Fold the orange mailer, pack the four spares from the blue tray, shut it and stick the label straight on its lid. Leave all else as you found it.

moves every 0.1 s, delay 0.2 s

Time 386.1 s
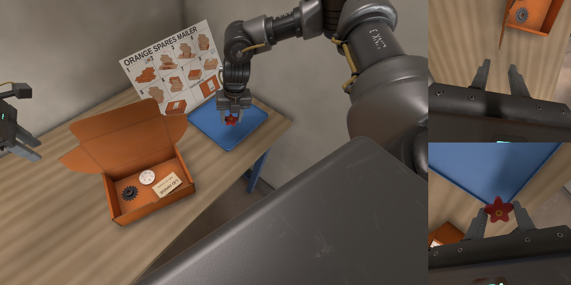C555 R513645372500600500600500509048e566546363 L392607316508600504545500411034e375513256

R462499456
R463501455
R463499456
R463500457
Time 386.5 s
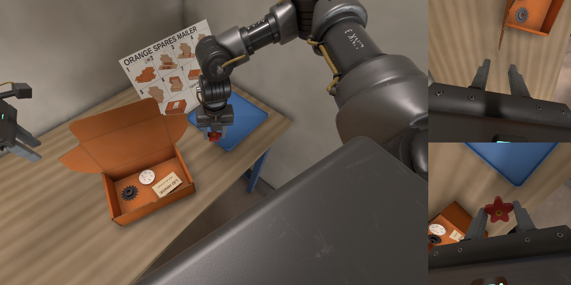C555 R498645354500600501599500510048e551546364 L392607316508600504545500411034e375513256

R462500457e448503491
R461500459499499500500e449502489
R458500460e447502485
R457500463
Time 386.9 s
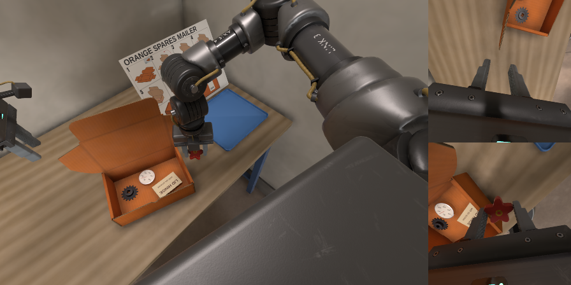C555 R482645336500600500599500510048e532548362 L392607316508600504545500411034e375512256

R455500464
R453500467
R452499470
R451500471
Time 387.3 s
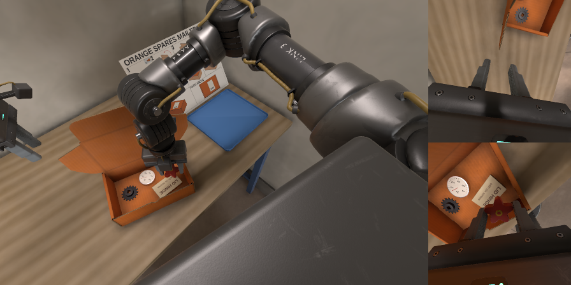C555 R464645321500600500599500511048e510549355 L392607316508600504545500411034e375513256

R453504472
R461517477500499501500
R471530484e473519475
R485541492e483527482
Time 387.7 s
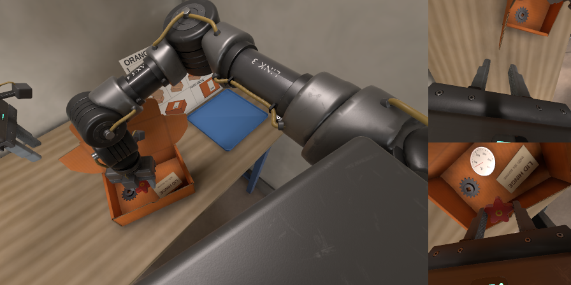C555 R445646309501600499599499511048e491552343 L392607316508600504545500411034e375513257

R495544498
R500538500
R501528501
R501521501
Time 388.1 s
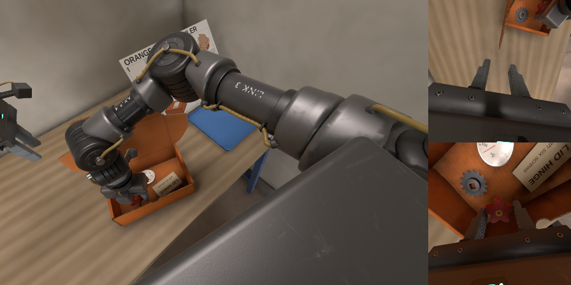C555 R439663306500600499599500512048e484562335 L392607316508600504545500411034e375513256

R501516500501500500511
R500509500
hold
hold
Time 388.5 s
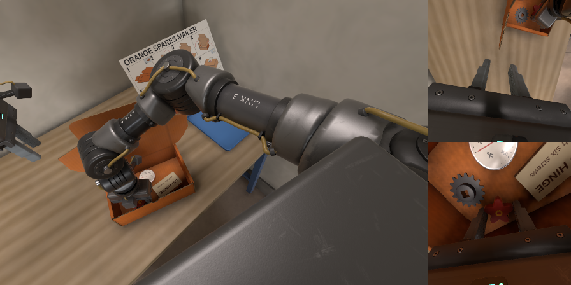C555 R439671306500600500599500512051e483569333 L392607316508600504545500411034e375512256

R500498500
R500490500
R500479500
R501466500
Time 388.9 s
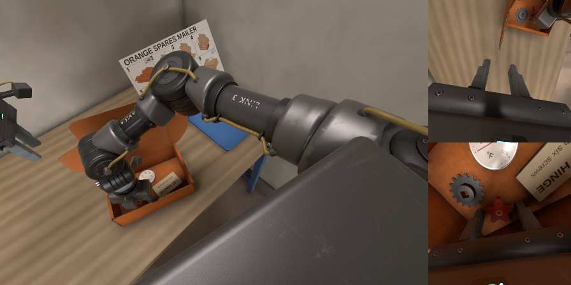C555 R439671306500600500599500512059e483570332 L392607316508600504545500411034e375512256

R501457500
R500452500
R500453500e501464505
R500461500e502469504 Le500500500
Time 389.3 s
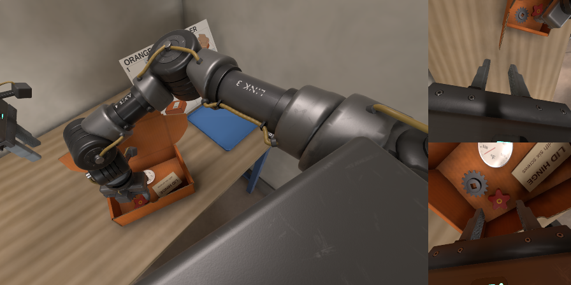C555 R439656306500600500599500512059e484561335 L392607316508600504545500411034e375513256

R501472500e501474501
R501485500e501484501
R500495500e500494500
Re500500501
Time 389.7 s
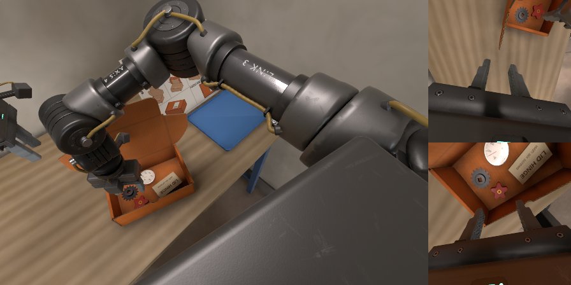C555 R439642306500600500599500512059e485549337 L392607316508600504545500411034e375513257

hold
hold
B496500501
B483500504
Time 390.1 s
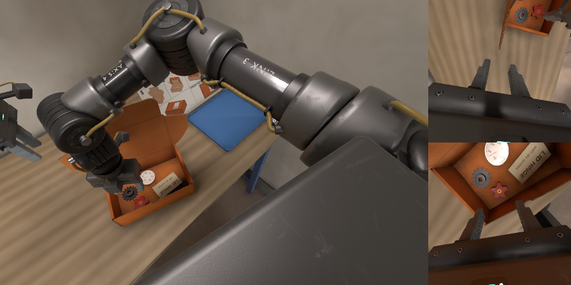C555 R439642306500600500599500512059e485547337 L392607316508600504545500411034e375513256

B467500508
B455500512
B450499513
B454499513
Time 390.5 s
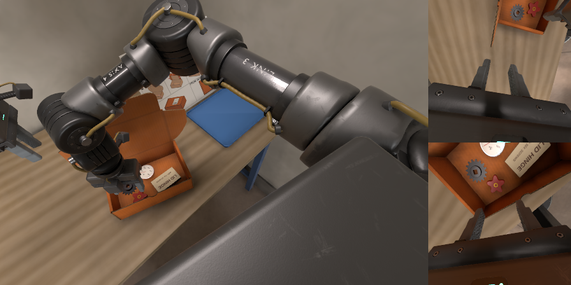C556 R440642305500600499599500512059e486547336 L392608315508600503545499411034e375513256

B466500508
B484500502
hold
hold
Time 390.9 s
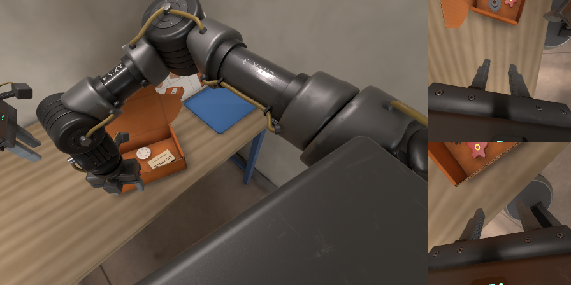C555 R438641307499600501599500512059e482548341 L391606317507600505545501411034e372513261

hold
hold
hold
hold
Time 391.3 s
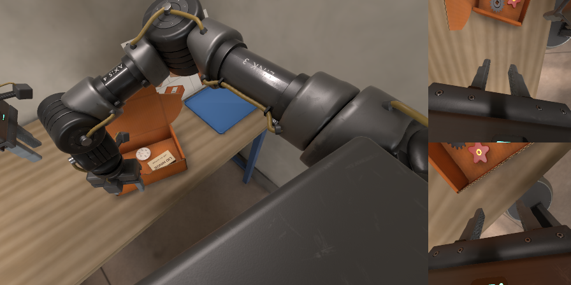C555 R439642306500600500599500512059e486547336 L392608316508600503545499411034e375513255

hold
hold
hold
hold
